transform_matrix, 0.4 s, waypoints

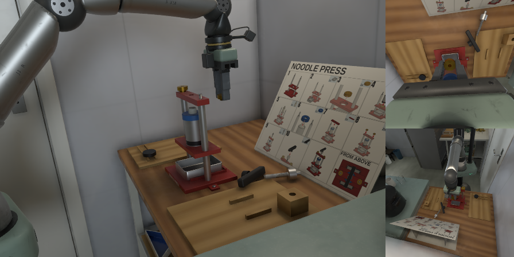R 638 -184 216, 1 0 -100, -36 -93 -1, 27. Base. Camera 10 -795 395, 61 73 -29, 74 -66 -10
matrix: 0.933 -0.359 0.008 0.638 -0.359 -0.933 0.004 -0.184 0.006 -0.006 -1.000 0.216; gripper: 0.027
base: 0.000 0.000 0.000

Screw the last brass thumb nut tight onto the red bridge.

matrix: 0.912 0.411 -0.002 0.602 0.411 -0.912 0.003 -0.189 -0.001 -0.004 -1.000 0.251; gripper: 0.017
